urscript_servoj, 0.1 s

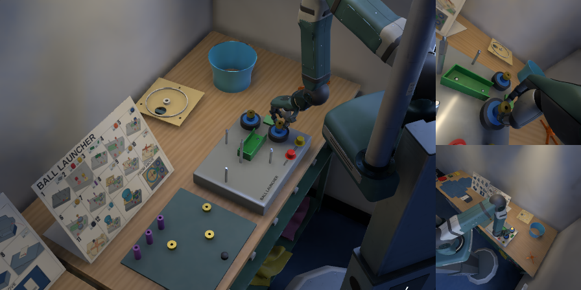R joints -19 66 126 -49 0, 438 143 966, 0 0 -100, 95 33 0, 12, tips 15 28 124, 15 66 126, 7 44 74. Torso joints 941. Base. Camera -683 785 2249, 63 -24 -74, -35 -94 0
servoj([-0.3257, 1.1485, 2.1959, -0.8495, -0.0070])
rq_move(223)
set_thumb([0.015, 0.028, 0.124])
set_index([0.015, 0.066, 0.126])
set_middle([0.007, 0.044, 0.074])
set_torso([0.941])
set_base([0.000, 0.000, 0.0000])

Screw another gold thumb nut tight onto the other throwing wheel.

servoj([-0.3252, 1.1483, 2.1956, -0.8483, -0.0075])
rq_move(255)
set_thumb([0.016, 0.040, 0.120])
set_index([0.017, 0.053, 0.122])
set_middle([0.007, 0.044, 0.071])
set_base([0.000, 0.000, 0.0002])
